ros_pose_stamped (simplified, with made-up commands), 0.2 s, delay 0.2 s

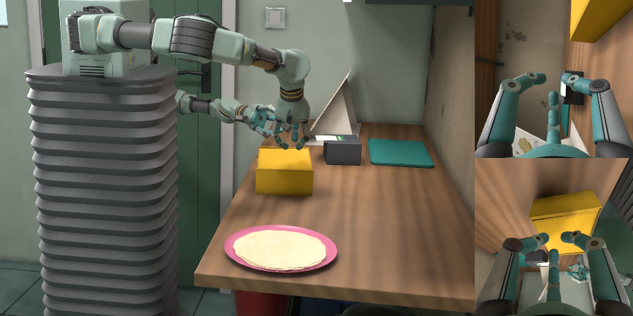R 570 -129 152, 4 40 -91, -82 53 20, 25, tips 0 -18 147, 18 11 147, -20 11 147. L 515 240 121, 84 -53 -4, -34 -47 -81, 30, tips 0 23 146, 20 -11 146, -20 -12 146. Base. Camera 639 -1704 558, -13 95 -28, 99 14 2
right_pose: {position: {x: 0.5697, y: -0.1290, z: 0.1520}, orientation: {x: -0.450, y: 0.869, z: 0.174, w: 0.112}}
right_gripper: {position: 0.0251}
right_thumb: {thumb_x: 0.0000, thumb_y: -0.0177, thumb_z: 0.1466}
right_index: {index_x: 0.0183, index_y: 0.0108, index_z: 0.1467}
right_middle: {middle_x: -0.0197, middle_y: 0.0112, middle_z: 0.1466}
left_pose: {position: {x: 0.5152, y: 0.2401, z: 0.1206}, orientation: {x: -0.522, y: 0.495, z: -0.681, w: 0.134}}
left_gripper: {position: 0.0298}
left_thumb: {thumb_x: 0.0000, thumb_y: 0.0230, thumb_z: 0.1464}
left_index: {index_x: 0.0200, index_y: -0.0112, index_z: 0.1465}
left_middle: {middle_x: -0.0196, middle_y: -0.0117, middle_z: 0.1460}
base: {forward: 0.0000, left: 0.0000, turn_left: 0.000}

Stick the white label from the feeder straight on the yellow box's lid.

right_pose: {position: {x: 0.5698, y: -0.1288, z: 0.1518}, orientation: {x: -0.451, y: 0.868, z: 0.173, w: 0.113}}
right_gripper: {position: 0.0111}
right_thumb: {thumb_x: 0.0000, thumb_y: -0.0097, thumb_z: 0.1466}
right_index: {index_x: 0.0113, index_y: 0.0071, index_z: 0.1467}
right_middle: {middle_x: -0.0135, middle_y: 0.0071, middle_z: 0.1467}
left_pose: {position: {x: 0.5601, y: 0.2647, z: 0.0889}, orientation: {x: -0.651, y: 0.273, z: -0.701, w: 0.099}}
left_thumb: {thumb_x: 0.0000, thumb_y: 0.0229, thumb_z: 0.1461}
left_index: {index_x: 0.0201, index_y: -0.0120, index_z: 0.1462}
left_middle: {middle_x: -0.0198, middle_y: -0.0120, middle_z: 0.1461}
